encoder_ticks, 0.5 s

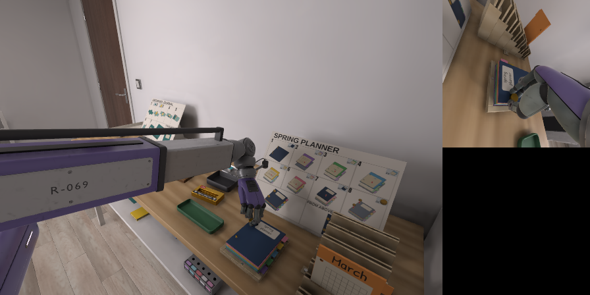R joints -17 78 207 -30 -101 118, 665 91 53, -9 1 -100, -22 -98 1, 12, tips 16 33 122, 24 60 122, 5 61 123, -8 29 64, -17 31 57. Torso joints 693. Base. Camera 321 -305 517, 46 80 -38, 87 -49 1
1851,2938,207,1705,894,3395,12,16,33,122,24,60,122,5,61,123,-8,29,64,-17,31,57,693,0,0,2048

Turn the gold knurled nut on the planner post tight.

1883,2945,244,1816,775,3610,13,16,33,122,24,61,122,5,61,122,-8,29,64,-16,31,57,693,0,0,2048
